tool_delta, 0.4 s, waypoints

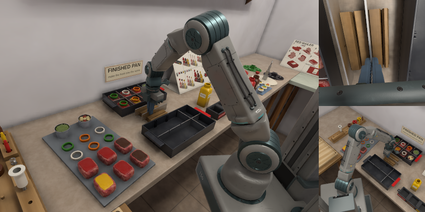R 16 533 796, 0 100 0, 71 0 -70, 2. Base. Camera 578, 6 53 85, 99 -12 0

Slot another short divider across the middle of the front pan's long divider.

R502505459500500488498 B500500500
